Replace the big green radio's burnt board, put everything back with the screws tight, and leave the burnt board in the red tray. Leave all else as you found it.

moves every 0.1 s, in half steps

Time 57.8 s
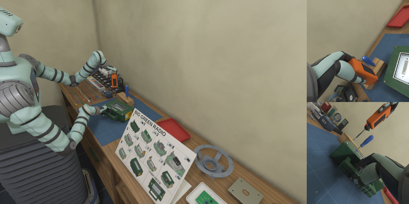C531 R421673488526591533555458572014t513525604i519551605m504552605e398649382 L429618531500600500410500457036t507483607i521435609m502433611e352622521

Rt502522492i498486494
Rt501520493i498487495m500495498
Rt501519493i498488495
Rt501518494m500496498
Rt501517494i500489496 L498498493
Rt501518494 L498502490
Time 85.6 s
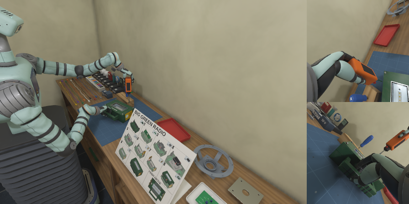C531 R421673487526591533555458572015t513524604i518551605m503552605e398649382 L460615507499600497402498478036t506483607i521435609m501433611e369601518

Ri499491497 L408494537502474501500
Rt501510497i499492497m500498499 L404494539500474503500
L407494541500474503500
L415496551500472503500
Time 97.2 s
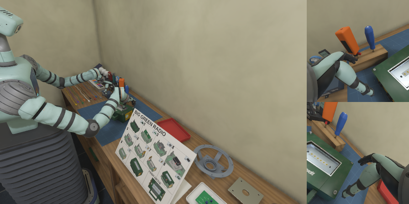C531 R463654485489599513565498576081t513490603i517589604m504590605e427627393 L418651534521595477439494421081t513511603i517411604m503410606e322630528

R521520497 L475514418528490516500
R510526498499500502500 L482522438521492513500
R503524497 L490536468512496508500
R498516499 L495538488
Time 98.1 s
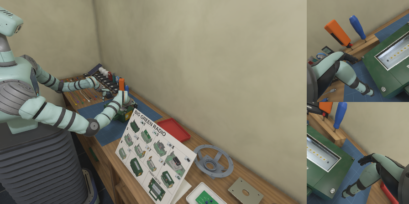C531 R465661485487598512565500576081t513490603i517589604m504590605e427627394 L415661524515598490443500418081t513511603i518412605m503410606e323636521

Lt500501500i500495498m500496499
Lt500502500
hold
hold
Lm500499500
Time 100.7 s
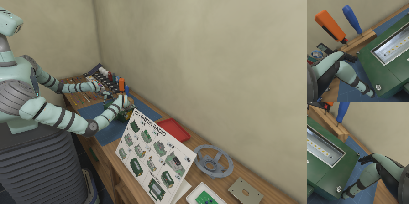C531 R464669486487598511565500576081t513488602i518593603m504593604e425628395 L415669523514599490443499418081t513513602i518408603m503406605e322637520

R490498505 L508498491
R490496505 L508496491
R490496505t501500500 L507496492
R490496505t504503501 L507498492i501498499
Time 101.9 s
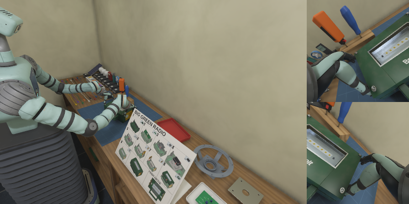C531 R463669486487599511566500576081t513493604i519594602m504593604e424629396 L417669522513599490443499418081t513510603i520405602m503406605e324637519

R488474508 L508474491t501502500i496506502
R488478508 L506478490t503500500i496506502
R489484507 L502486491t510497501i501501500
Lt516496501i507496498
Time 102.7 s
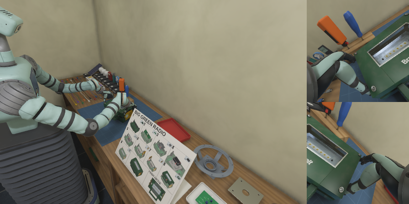C531 R463665486487599511565500576081t514494604i521594602m504593604e425628396 L417665522513599490443499418081t511509603i518406602m503406605e325637519

Lt505506498i501504502
R489490507 L508490491t507507497
R489476507 L505478491t512505497i506501500
R487460502e511490499 L502462486t517500500i509500500
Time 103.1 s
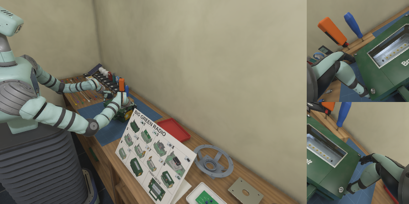C531 R463665487487599511565500576081t515493604i521593603m504593604e425628396 L417664523514599490444500417081t508512602i515409603m503406605e325637519

R485444493 L500446476t510494502i512497498
R479444472 L498446456e520504488
R475466439 L491468424498502499500
R469488416502498501500 L487488399
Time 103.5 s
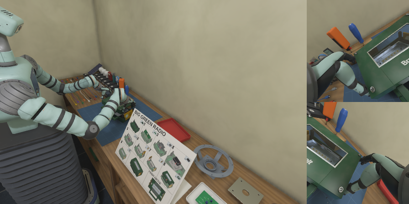C531 R461655479488599511566500575081t515494604i520593602m504594604e427628388 L415655515514598490444500417081t509508603i518406602m503406605e327639516

R469496407t497488495i496499500 L484494389t507505499i501502501
R469498407t502482492i494498500 L484496389t510504499
R469498407t502479489i495500499 L483496393t511500500e513526432
R470498406t503484491i501507497 L482496398t510492502i503500500e509522431
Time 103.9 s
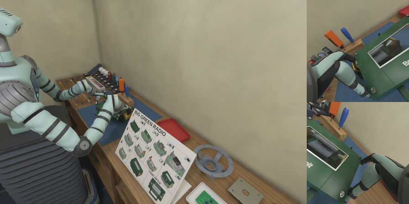C531 R456655458488599512565498576081t509481599i513589604m503594604e424633367 L411655493514598490443500418081t510511602i517409603m503406605e329646501

R472498407t504492495i507509496 L481496399t507492503i505498499e507520424
R472510413t504496497i514509496 L481508405t505492502i506496498e502516436
R476540430 L484538423e492510469
R482566456 L490564447t504507499i502500500e486504501
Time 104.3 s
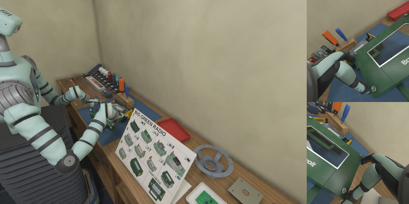C531 R452657440488599512566499575081t509473594i516596601m504594604e417635349 L407657475514598490443500418081t510506604i517407602m503406605e328650490

R487578484t517497498i504493503 L497578473t507511498i503501501e488498526
R489578501i504489504 L500576494t509510497i505499500e490494536
R490564505t508498499 L500562500t505508496i510497498e495492530
R492536503t499499500i505495502 L500534497t499502498i513498498
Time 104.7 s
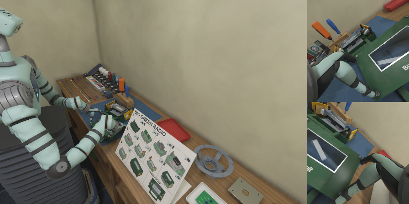C531 R451675436487598512566500575081t525470592i515589604m504594604e409639347 L406675471514598490444500417081t515517600i516408603m503406605e325649495

Rt497500500 Lt497494501i514496497
R497488497500500500500t492500500 L498492496501500498500t499486505i514493495
Rt488500499 Lt504487505i514493495
Rt488500499 L501498498505502497500t507490504i510492495
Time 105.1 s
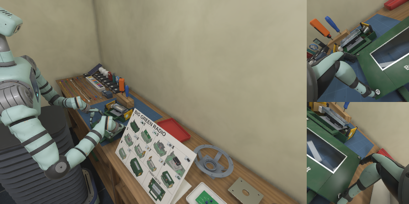C531 R452675436487599512568500574081t520470592i515586605m504594604e409639347 L406674471513598488445497417081t516514601i522406602m503406605e325649494

L501500498t510491503i505492495
Lt507491503i499493496
R495498506 Lt503490503i494497498
R493500505 L504502498t502490502
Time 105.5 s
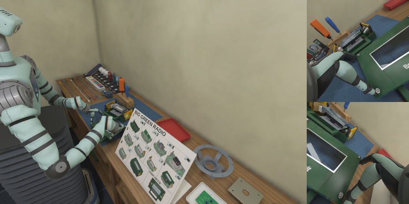C531 R452675436488599512567500574081t510469591i516587605m504594604e409639348 L406674471513598489444498417081t518512603i520402600m503406605e325649495

R493502505499496502500 L503504500503500500500t502490502
R493502505497496503500 L502506501502500501500i499497498
R493504505497496503500 L503508503500500503500t503489503i499496498
R495504506499498504500 L503510503t502488503i499497498
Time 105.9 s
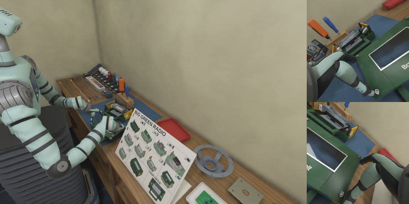C531 R452677436486598510567502574081t510469591i516588604m504594604e410639349 L407675471511599487443496418081t516513602i515403600m503406605e326649494

R496502505499498504500 L500510503502498501500
R495500503
R495500503 L499508502
L499508502i499499499
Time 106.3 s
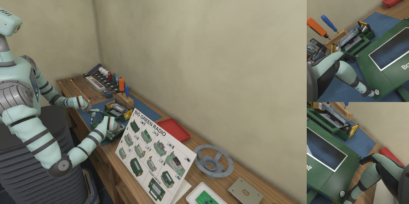C531 R452678436484598510567504574081t510470591i517588604m504594604e411639349 L407675471509599486444494418081t515514601i515400599m503406605e326649494

L499508502i497499499
Li496499498
hold
hold
R497492500503494497500t503525514i501494501m500490501 L493502505509502492500t498495502i503511506m501505500
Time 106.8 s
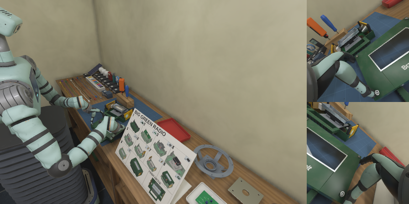C531 R452678436484598510567504574081t510470591i517588604m504594604e411639349 L407675471509599486444493418081t515514601i512400597m502406604e326649494

R500486497504492493500t503531514i501488501m500485501 L489498509513506488500t497494503i503512507m501505501
R504484495502494494500i501489500m500486500 L487494512512504489500t495493503i503509506
R507482495t502515503m500488500 L485488511t494492502i503504502
R505470494t500512500i500493499m500488500 L488472508e495500503
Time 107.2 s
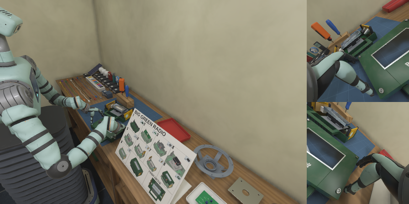C531 R454675436487598511564500576064t513500605i518575605m504578605e411638347 L405674473515598491441501419081t512509604i516411604m503410605e323648498

R504456495t500509500i500489500m500488500 L495460503t500501500e502500494
R500446497t500509500i500495500m500495500 L507462492t501503499e516502482
R498440496t500508500i500495500m500495500 L519468487503498500500
R496426486500502500500i500494500 L530470502506492502500t501502500
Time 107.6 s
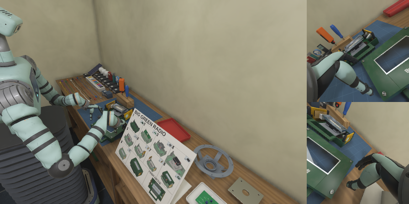C531 R454666435487599511564500577046t513509605i518567605m504568605e415634346 L406667473515598492441502419081t512509603i517415605m503410605e327649494

R493412478498504499500t502522496i499482497m500490498 L537470521510488506500
R492406472498506496500t500501500i500499500m500499500 L539470531515484507500
R493404471498506496500 L541472535516484506500e554486480
R502406467497506497500t499491501 L543474539513484506500e556480493
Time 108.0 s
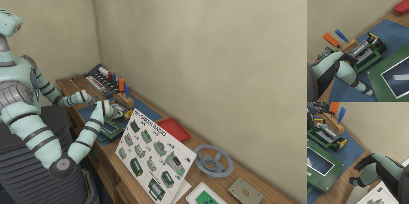C531 R453647430490599511567499574027t513521604i517559605m504562605e421625340 L415661477511599501449506414081t512511603i517415605m503410605e337647487

R514410465497508497500 L544476543512486505500
R527414460498508496500e525444474 L546482545510490503500
R534422451497510495500e516444469 L546488547509492502500
R535430441497512495500e507444461 L546492547
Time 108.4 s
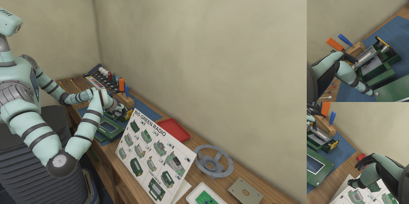C531 R458629421493599510571498570038t513514605i518564605m504565605e427613333 L425657487506599510457512410081t513511603i517415605m503410605e348641489

R535434435497512495500e500446457 L546496550
R541436437495514493500e499450465 L546498550
R548438444494514492500e502454476 L546498547
R553444453494514492500 L542500546
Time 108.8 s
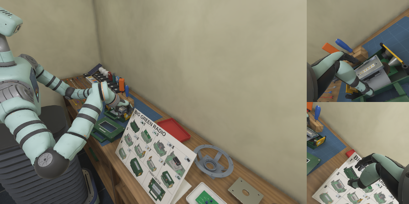C531 R467615407499600507578496563038t513514605i518564605m504565605e427602326 L436657497505599512458513410081t513511603i517415605m503410605e356634497

R551452462495514493500 L537502543
R543460471498512493500 L523512528
R532470478498508493500 L510520513
R517480486 L500514506
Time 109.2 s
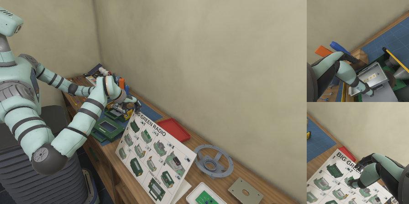C531 R480605398505600505583494555038t513514605i518564605m504565605e428595324 L444661505505599511458513410081t513511603i517415605m503410605e360629500

R505488494498502499500 L499504502
R500494497498502499500 L497502500
hold
hold
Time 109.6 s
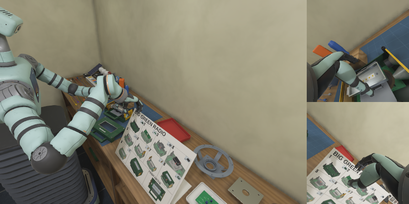C531 R481604397505600504584493554038t513514605i518564605m504565605e428594324 L444662505506599511458513410081t513511603i517415605m503410605e359629500

L497496500
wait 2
R495496503 L496498502
L495498503
R495496503
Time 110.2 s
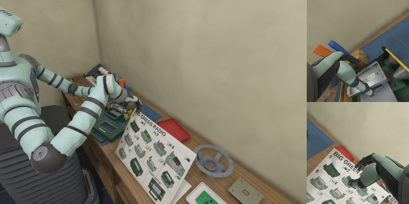C531 R480604398506600504584493554038t513514605i518564605m504565605e428594324 L444662505506599511458513410081t513511603i517415605m503410605e359630501

R496496502
hold
hold
L499510502499498502500
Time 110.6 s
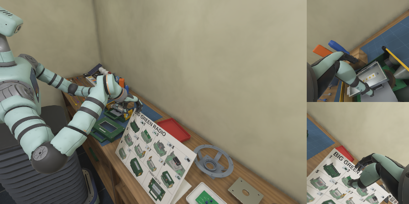C531 R480604398506600504584493554038t513514605i518564605m504565605e428594324 L443662505506599511458513410081t513511603i517415605m503410605e359630501

L499524502496498502500
L496538502496498502500
L496546502e502498501
L497536500e503496503
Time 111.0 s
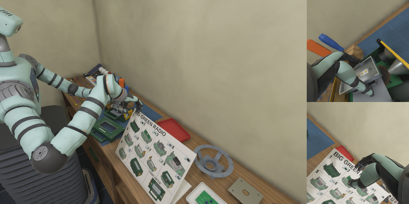C531 R480604398506600504584493554038t513514605i518564605m504565605e428594324 L443671505504599509459510409081t513511603i517415605m503410605e359630500

L497520500
L497508500
hold
hold
Lt500493501i501501500m500503500
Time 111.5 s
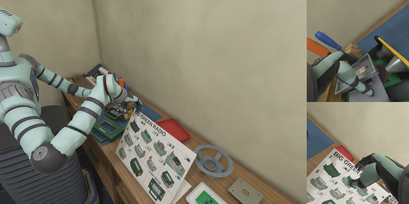C531 R480604398506600504584493554038t513514605i518564605m504565605e428594324 L443673505504599509459510409081t513511603i517415605m503411605e359630500

Lt500490501i501503500m500505500
Li501500500
Lt500499501i500496499m500505500
Lm500505500
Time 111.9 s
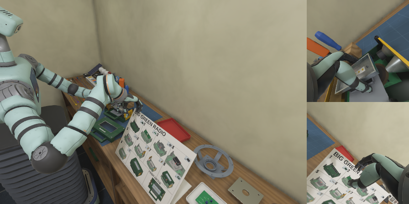C531 R480604398506600504584493554038t513514605i518564605m504565605e428594324 L443673505504599509459510409077t512505604i518415606m503416605e359630500

Lm500505500
Lt500492501i500502500m500501500
Lt501479501i500510502m500504500
Lt501470500i499516503m500509500
